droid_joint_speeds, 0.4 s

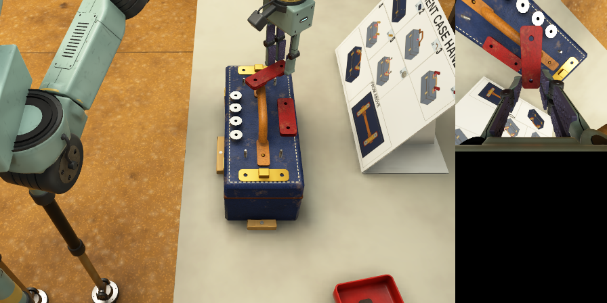R joints -71 110 69 89 68 110 122, 682 187 1022, 0 0 -100, -53 85 0, 31. Torso joints 576. Base. Camera 521 -524 1639, 4 62 -78, 100 -8 -1

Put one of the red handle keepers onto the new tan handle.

[-0.12, -0.10, 0.07, 0.09, 0.10, -0.07, 1.45, 0.76, 0.002, 0.000, 0.000, 0.000]
